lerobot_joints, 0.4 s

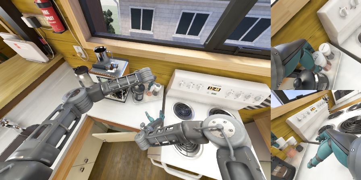R joints 88 1 -137 105 -155 102 41, 506 -33 74, 85 31 -43, 35 -94 0, 95, tips 15 -8 124, 21 101 126, 4 103 125, -13 103 122. L joints 71 20 -74 76 46 -67 46, 675 37 159, -1 0 -100, -98 20 1, 32, tips 15 -13 125, 15 -74 125, 6 -44 64, -10 -42 56. Torso joints 461. Base. Camera 229 22 714, 55 17 -82, 30 -95 0
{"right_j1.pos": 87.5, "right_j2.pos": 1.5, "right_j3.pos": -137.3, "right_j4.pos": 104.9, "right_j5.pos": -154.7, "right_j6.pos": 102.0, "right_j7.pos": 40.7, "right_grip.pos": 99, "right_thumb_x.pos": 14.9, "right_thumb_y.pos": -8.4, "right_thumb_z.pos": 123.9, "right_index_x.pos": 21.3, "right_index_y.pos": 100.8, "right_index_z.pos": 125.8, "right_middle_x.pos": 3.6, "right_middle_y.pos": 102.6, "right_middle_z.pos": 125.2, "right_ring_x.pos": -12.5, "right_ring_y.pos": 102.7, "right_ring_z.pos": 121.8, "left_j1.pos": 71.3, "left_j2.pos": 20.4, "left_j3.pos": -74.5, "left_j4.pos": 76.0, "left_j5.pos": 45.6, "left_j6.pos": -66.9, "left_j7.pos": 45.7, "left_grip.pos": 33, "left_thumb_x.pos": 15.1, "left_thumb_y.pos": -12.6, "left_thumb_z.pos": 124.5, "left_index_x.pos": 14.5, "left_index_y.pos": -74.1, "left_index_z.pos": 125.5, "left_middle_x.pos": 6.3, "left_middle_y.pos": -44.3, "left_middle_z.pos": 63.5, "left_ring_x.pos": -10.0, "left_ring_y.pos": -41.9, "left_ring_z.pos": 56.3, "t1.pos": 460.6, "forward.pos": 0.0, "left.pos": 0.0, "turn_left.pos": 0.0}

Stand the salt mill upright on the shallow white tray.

{"right_j1.pos": 87.5, "right_j2.pos": 1.4, "right_j3.pos": -137.3, "right_j4.pos": 104.8, "right_j5.pos": -154.7, "right_j6.pos": 102.0, "right_j7.pos": 40.8, "right_grip.pos": 99, "right_thumb_x.pos": 14.8, "right_thumb_y.pos": -8.4, "right_thumb_z.pos": 123.9, "right_index_x.pos": 21.4, "right_index_y.pos": 102.7, "right_index_z.pos": 125.2, "right_middle_x.pos": 3.7, "right_middle_y.pos": 102.9, "right_middle_z.pos": 124.9, "right_ring_x.pos": -12.5, "right_ring_y.pos": 102.9, "right_ring_z.pos": 121.7, "left_j1.pos": 69.7, "left_j2.pos": 19.2, "left_j3.pos": -75.0, "left_j4.pos": 72.5, "left_j5.pos": 43.0, "left_j6.pos": -65.2, "left_j7.pos": 47.8, "left_grip.pos": 17, "left_thumb_x.pos": 15.1, "left_thumb_y.pos": -25.3, "left_thumb_z.pos": 123.4, "left_index_x.pos": 16.0, "left_index_y.pos": -61.4, "left_index_z.pos": 123.3, "left_middle_x.pos": 6.3, "left_middle_y.pos": -44.5, "left_middle_z.pos": 63.2, "left_ring_x.pos": -10.0, "left_ring_y.pos": -42.9, "left_ring_z.pos": 55.3, "t1.pos": 460.7, "forward.pos": -0.2, "left.pos": 0.0, "turn_left.pos": 0.0}
